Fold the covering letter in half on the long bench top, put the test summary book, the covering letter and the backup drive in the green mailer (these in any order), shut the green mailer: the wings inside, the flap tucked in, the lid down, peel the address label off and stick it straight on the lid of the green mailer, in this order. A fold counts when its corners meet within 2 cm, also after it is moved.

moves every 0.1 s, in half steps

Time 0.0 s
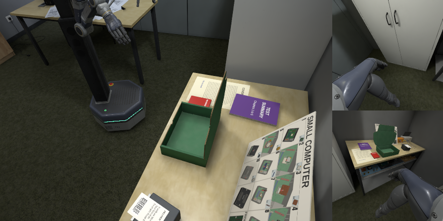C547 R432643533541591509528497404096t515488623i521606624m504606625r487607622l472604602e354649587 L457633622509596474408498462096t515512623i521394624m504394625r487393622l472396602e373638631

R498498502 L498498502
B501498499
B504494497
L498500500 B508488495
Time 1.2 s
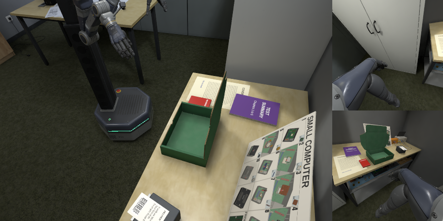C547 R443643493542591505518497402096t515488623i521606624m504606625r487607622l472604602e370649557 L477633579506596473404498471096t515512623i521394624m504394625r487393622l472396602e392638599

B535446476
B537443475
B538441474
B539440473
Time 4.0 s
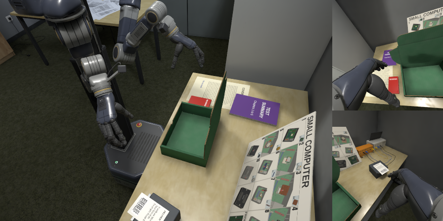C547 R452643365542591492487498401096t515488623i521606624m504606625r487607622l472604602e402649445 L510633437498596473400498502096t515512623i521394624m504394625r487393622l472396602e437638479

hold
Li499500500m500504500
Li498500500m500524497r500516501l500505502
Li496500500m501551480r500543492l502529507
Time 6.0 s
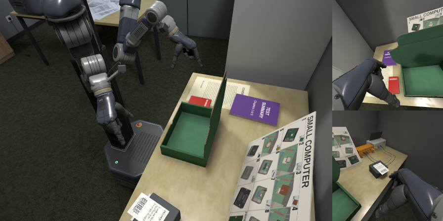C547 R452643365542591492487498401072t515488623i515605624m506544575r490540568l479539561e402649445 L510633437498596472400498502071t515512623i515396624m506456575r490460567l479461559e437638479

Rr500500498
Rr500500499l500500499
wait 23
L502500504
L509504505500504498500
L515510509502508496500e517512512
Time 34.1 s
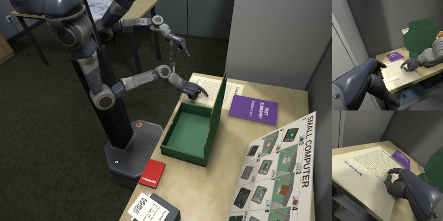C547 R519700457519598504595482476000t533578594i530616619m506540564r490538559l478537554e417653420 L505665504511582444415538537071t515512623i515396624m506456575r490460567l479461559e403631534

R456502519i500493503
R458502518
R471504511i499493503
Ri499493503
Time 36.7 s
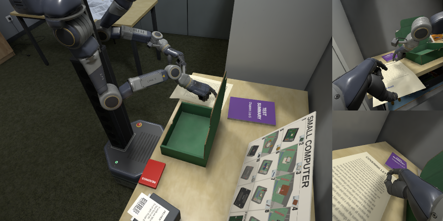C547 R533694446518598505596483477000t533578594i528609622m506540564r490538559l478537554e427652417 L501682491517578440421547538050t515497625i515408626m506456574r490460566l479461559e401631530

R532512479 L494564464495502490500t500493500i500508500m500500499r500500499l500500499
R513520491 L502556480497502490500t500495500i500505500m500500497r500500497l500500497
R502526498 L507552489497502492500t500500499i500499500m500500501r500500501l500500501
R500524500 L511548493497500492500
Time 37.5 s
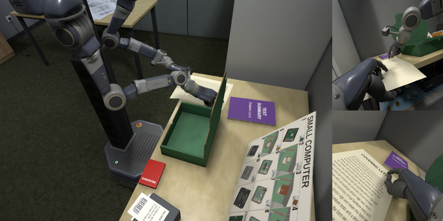C547 R538699443520598505596482477000t533578594i529612620m506540564r490538559l478537554e430651416 L507699483522574436425555538044t515493624i515413626m506456574r490460566l479461559e412640525

Ri500497501 L519492490508500517500
L515490492510500523500
Ri500496502 L514492495510500521500
L510494495507500513500t500496501i500502500
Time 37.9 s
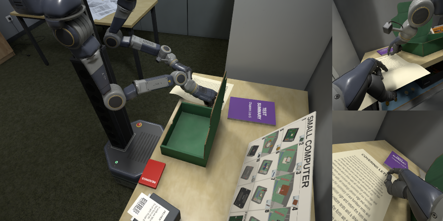C547 R538699443520598505595482477000t533578594i529612620m506540564r490538559l478537554e430651416 L510698481511580441418541541044t515493624i515413626m506456574r490460566l479461559e414641529

L504490500505498508500i500503500e502498516
Ri500496502 L496484502t500494500
L492480503i500503500
Ri499495502 L492480503t500493500i500507500
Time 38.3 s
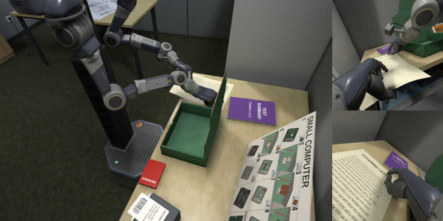C547 R539699443520598505595481477000t533578594i529611621m506540564r490538559l478537554e430651416 L510695481508582443417537541037t515488624i515416626m506456574r490460566l479461559e413640531

L496480500t500497500i500509500
L496480500t500493500i500511499
L498480500t500499500i500502500
L498480500t500493499i500506499m500500498r500499498l500500498
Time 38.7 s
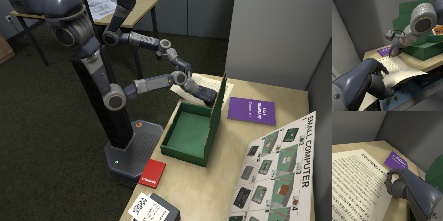C547 R539699443520598505595481477000t533578594i529611621m506540564r490538559l478537554e430651416 L510691481508582443417537541026t515482624i515426625m506456574r490460566l479461559e412639532

Ri499495501 L500480500t500493499i500506499m500500497r500500497
L502480498t500494499i500505499m500500497l501500497
L502480498t500497501i500505501m500500502r500500502l500500502
Ri499494502 L502482498t500492501i500509501
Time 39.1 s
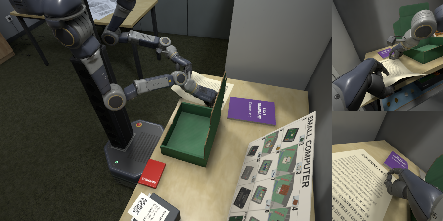C547 R539699443520598505595481477000t533578594i529611621m506540564r490538559l478537554e430651416 L510686481508582443417537541017t515476624i516431625m506456572r491460564l479461557e411639532

L498490500t500491501i500510501
L494498503t500496500i500506500
L490502505t500496500i501507500
L490502505t500496500i501507500
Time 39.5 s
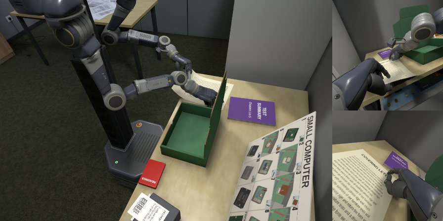C547 R539699443520598505595482477000t533578594i529611621m506540564r490538559l478537554e430651416 L510686482508582443417537541006t515469625i516440626m506456574r490459566l478461560e411638532

Ri500493503 L494502503
Lt500495500i501507499
Lt500495500i501507499
L500498498t499495500
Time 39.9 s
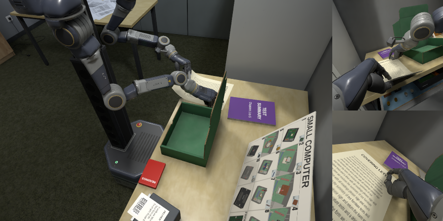C547 R539699443520598505595481476000t533578594i529610621m506540564r490538559l478537554e430651416 L509686482508582443417537541000t516464625i517448626m506456574r490459566l478461560e410638532

L504494496503502506500t499495500i500505499
Ri499493502 L509488493507502513500t499493500
L517484490510500521500t500491499
L523480488513500525500t500494498i500502499
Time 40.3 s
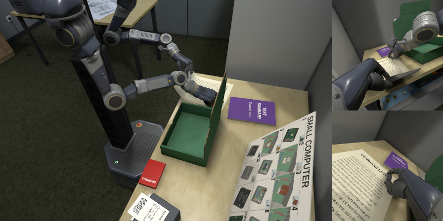C547 R539699443520598505595481476000t533578594i529610621m506540564r490538559l478537554e430651416 L511684481500585447414527543000t514462626i517448626m506456574r490459566l478461560e414641533

L527480485515500529500t501490496i501508497m500500498r500500498l501500498
L531482485515500531500t502489496i502510497m500500497r500500497
L533486485515500533500m500500497l501500497
L534490482517498532500m500500497r500500497
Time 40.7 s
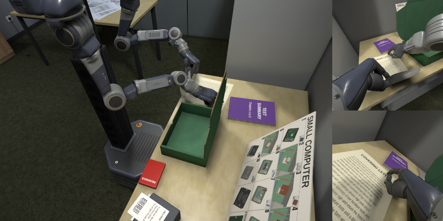C547 R539699443520598505595481476000t533578594i529610621m506540564r490538559l478537554e430651416 L516681478483588455411506545000t515461625i517449626m506456572r491459564l479461558e430649528

Ri498494503 L536492480517498530500t501489497m500500497r499500497l500500498
L536496480515500531500m500500497l500500498
L532502483515500531500m500500497r500500497l500500498
Ri499494502 L531508485515500531500m500500497l500499498
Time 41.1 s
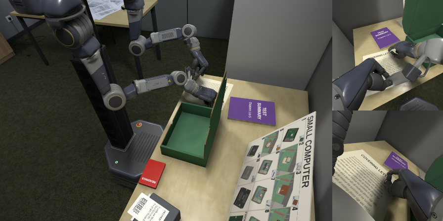C547 R539699443521598505595481477000t533578594i528609622m506540564r490538559l478537554e430651416 L524680474460586467413476543000t515461625i517449626m506456568r490460561l479460555e450653521

L529514485515500531500m500500497r500499497l500499498
Ri499495501 L529518485515500531500m500500497l500499498
L529520485515500527500
L529520485512502523500r500499499l500499499
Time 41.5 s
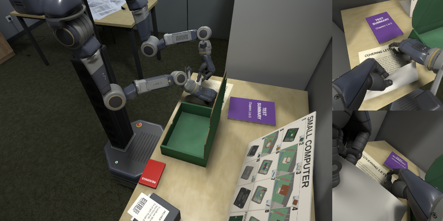C547 R539699443520598505595481477000t533578594i528609622m506540564r490538559l478537554e430651416 L530684471442578476421453539000t515460625i517448626m506456565r490459558l478459553e467652514

L525518487510502519500
L519512490507500513500
Ri500495502 L508506495
hold
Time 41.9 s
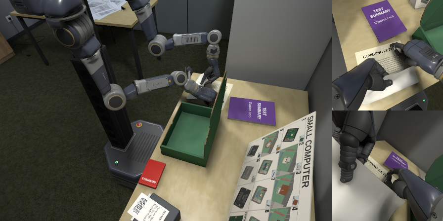C547 R539699443520598505595481477000t533578594i528609621m506540564r490538559l478537554e430651416 L534686469433572481427442537000t515460625i517448626m506456564r490458558l478459552e476649511

hold
hold
hold
Ri499495501
R493498495
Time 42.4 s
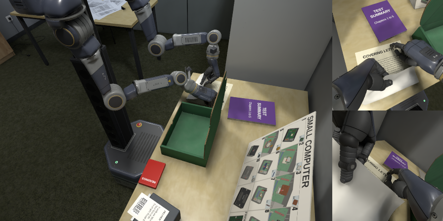C547 R539699443520598505595481477000t533578594i529609621m506540564r490538559l478537554e430651416 L534686469434572481427443537000t515460625i517448626m506456564r490458558l478459552e476649511

R490478485
R485458475
R479444468i500502500
R468434465502500502500i501504499
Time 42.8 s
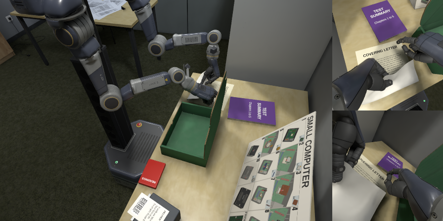C547 R535690437519598505596483477000t533578594i528607622m506540564r490538559l478537554e426652416 L534686469434572481427443537000t515460625i517448626m506456564r490458557l478459552e476649511

R456424464504500504500
R448430483511498509500i500502499 L509500493
R445450516520498518500 L529502485502502500500
R446468540527498523500 L542506478504502498500
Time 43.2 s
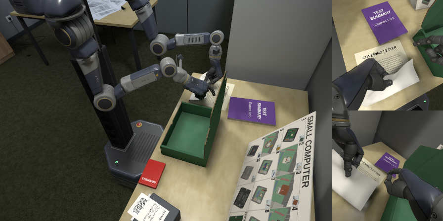C547 R524677437510598516597494476000t533578594i529609621m506540564r490538559l478537554e420653417 L538687467434573482427442537000t515460625i517448626m506456564r490458557l478459552e479648510

R451480549529496525500 L546508475506502497500
R457486547525496524500 L544508475504502498500
R465488536518498518500 L540508478502502498500
R478492522513500511500 L536512480502502498500
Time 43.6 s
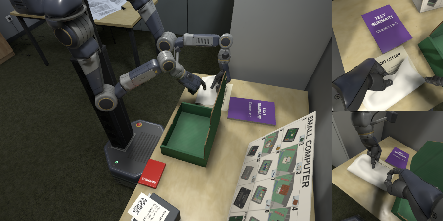C547 R515674446495595532597512478000t533578594i528609621m506540564r490538559l478537554e421653417 L547689462434573485427442537000t515460625i517448626m506456564r490458557l478458552e488643506

R489496511 L534512482504502498500
L525508487
hold
L500500498
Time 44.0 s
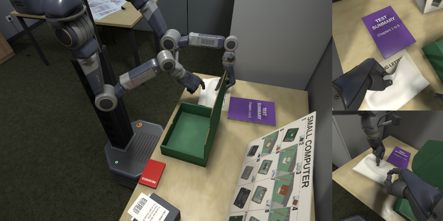C547 R515674447494594533597513478000t533578594i528609621m506540564r490538559l478537554e421653417 L552691460434574487427442537000t515460625i517448626m506456564r490458557l478458552e494639504

L498498500
hold
hold
R513508511500494500500 L509502493
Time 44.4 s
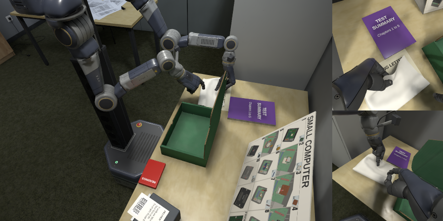C547 R515674447494594533597513479000t533578594i528609621m506540564r490538559l478537554e421653417 L552691460434574486427442537000t515460625i517448626m506456564r490458557l478458552e494639504

R526516521500490500500 L521506486
R535520529500486500500 L524506481
R537522530500486500500 L524506481
R533520527500488498500 L524506483500500498500
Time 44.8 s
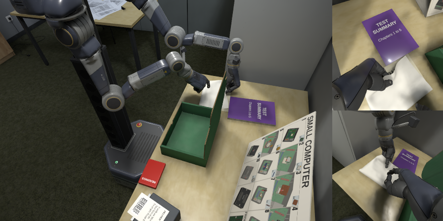C547 R522678452491594533598514487000t533578594i528609621m506540564r490538559l478537554e429651415 L557692456434574487427442537000t515460625i517448626m506456564r490458557l478458552e500634501

R525516524500490498500 L521508486
R514506515500494500500 L513510491
L508512495
hold
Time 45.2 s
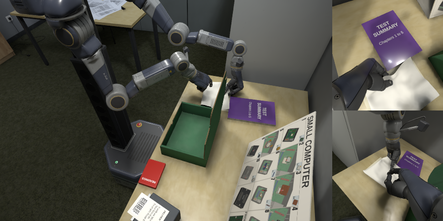C547 R525680455489594532599514492000t533578594i528609621m506540564r490538559l478537554e434650414 L561695454435574487427442537000t515462626i518450625m506456564r490458557l478458552e504630500

R498500498 L498504500
Li501508497
hold
hold
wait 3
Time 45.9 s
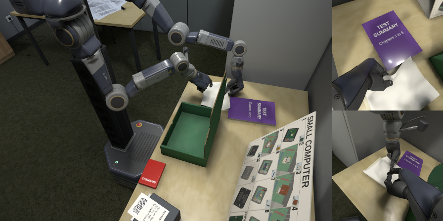C547 R525680455490594532599514492000t533578594i528609621m506540564r490538559l478537554e434650414 L561695454435575486427443537000t515462626i517450625m506456564r490458557l478458552e504629499

R504522500500496500500
R508544499500494500500
R506548497
R502540498500498498500
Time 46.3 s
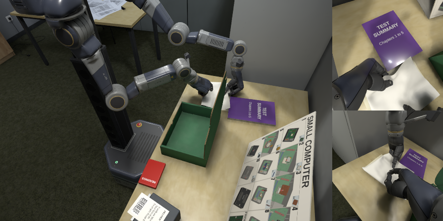C547 R527689455488594532599514495000t533578594i528609621m506540564r490538559l478537554e434650414 L561695454435575486427443537000t515462626i517451625m506456564r490458557l478458552e504629499

R500538500
R496536500
R484526506
R471512509
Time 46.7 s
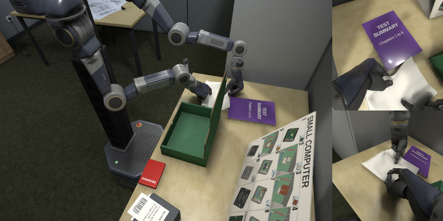C547 R525695456489594532599513495000t533578594i529611620m506540564r490538559l478537554e431651415 L561695454435575486427443537000t515462626i517451625m506456564r490458557l478458552e504629499

R459504512
R455504513
R457502512i500497502
R459504512i500495503
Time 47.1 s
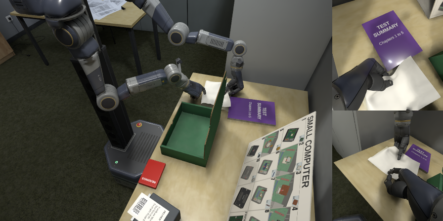C547 R517695458490594532599512495000t533578594i529614620m506540564r490538559l478537554e422652417 L561695454435575486427443537000t515462626i517451625m506456564r490458557l478458552e504629499

R473502509i500493503
R490498505
R503482506i499495502
R509464513i499496501
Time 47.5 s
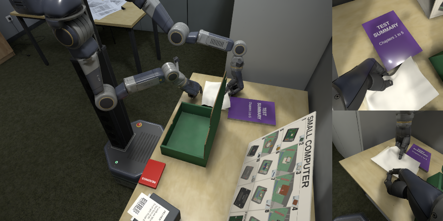C547 R515693459489594532599513495000t533578594i529608622m506540564r490538559l478537554e420653418 L561695454435575486427443537000t515462626i517451625m506456564r490458557l478458552e504629499

R529462525i499500500
R548472533i500502499e576486478
R552490535i500503499
R545504528
